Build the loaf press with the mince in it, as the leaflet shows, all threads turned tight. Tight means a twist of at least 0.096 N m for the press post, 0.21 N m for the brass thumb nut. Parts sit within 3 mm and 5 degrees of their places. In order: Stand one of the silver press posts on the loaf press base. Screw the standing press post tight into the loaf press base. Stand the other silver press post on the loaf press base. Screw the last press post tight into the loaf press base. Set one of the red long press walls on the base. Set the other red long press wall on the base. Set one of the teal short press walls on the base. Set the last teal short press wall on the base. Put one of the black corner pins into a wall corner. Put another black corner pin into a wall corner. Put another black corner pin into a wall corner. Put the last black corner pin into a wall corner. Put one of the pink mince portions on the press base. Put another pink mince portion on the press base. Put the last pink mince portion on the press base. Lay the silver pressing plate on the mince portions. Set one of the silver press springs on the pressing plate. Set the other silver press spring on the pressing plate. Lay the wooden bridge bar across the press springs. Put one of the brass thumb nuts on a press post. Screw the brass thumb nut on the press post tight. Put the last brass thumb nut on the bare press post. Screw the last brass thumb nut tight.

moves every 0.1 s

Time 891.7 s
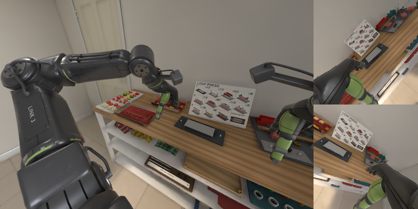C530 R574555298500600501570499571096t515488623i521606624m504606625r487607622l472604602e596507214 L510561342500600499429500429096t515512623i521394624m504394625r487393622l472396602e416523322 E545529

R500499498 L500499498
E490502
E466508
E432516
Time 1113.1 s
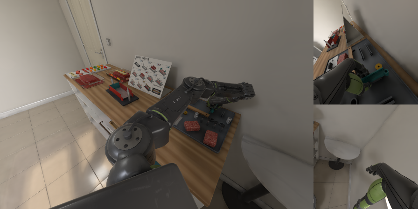C538 R585536184500600500594499533096t515488623i521606624m504606625r487607622l472604602e558533115 L594613389513598515575500434010t515466625i524441626m507441626r490460564l479461558e533556347 E571537

L499500499501500500500t502481493m499509496r500500497l501500497
Lt502482494i499509497r500500497l501500497
Lr500500497
Lr500500497l500500498
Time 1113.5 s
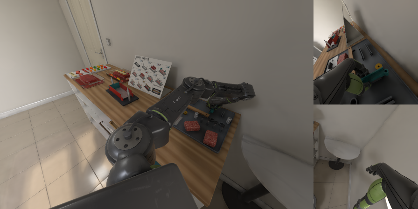C538 R584536184500600500594499533096t515488623i521606624m504606625r487607622l472604602e558533115 L594613389513598516575501434009t515466624i524441625m506441625r490460561l479461555e533557347 E571537

Lr500499497l500500498
hold
Lr500499498l500499498e498506501
L499500499e499511502
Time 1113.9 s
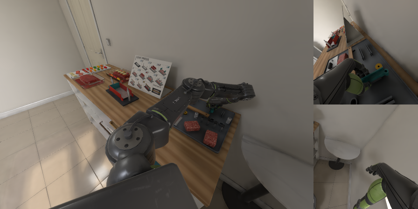C538 R584537184500600500594499533096t515488623i521606624m504606625r487607622l472604602e558533115 L594614389513598515575501434009t515466624i524441625m506441625r490459558l479460552e533558347 E571537

Re499500500 Le498515501
Lr500499499l500499499e499517500
Le498517500
Le499516499
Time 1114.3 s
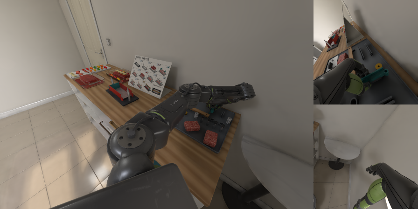C538 R585536184500600500594500533096t515488623i521606624m504606625r487607622l472604602e558532115 L594613389513598515575500434009t515466624i524441625m506442625r490458557l478459551e532563347 E571537

Lr499499499l500499499e499517498
Le501518496
Le502519495
Le502516495
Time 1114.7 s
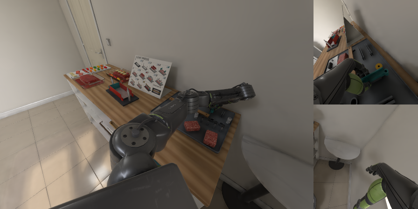C538 R585537184501600500594499533096t515488623i521606624m504606625r487607622l472604602e558533115 L594614389513598515575500434009t515466624i524441625m506442625r490458556l478458551e532571346 E571537

Le503515495
Le503517493
L499500499e503516493
Le504515492
